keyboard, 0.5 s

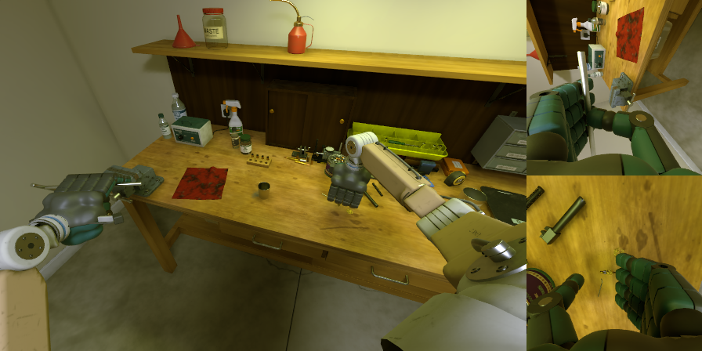R 318 634 609, 4 99 10, -41 10 -91, 59, tips 0 -71 180, 43 13 184, 14 13 184, -14 13 184, -43 13 184. L -428 445 425, -6 46 89, 3 89 -46, 0, tips 0 -29 148, 43 -48 185, 14 -48 185, -14 -48 185, -43 -48 185. Camera 694, 0 65 76, 100 0 0

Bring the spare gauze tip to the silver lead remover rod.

R> d9 f24 w27 q2
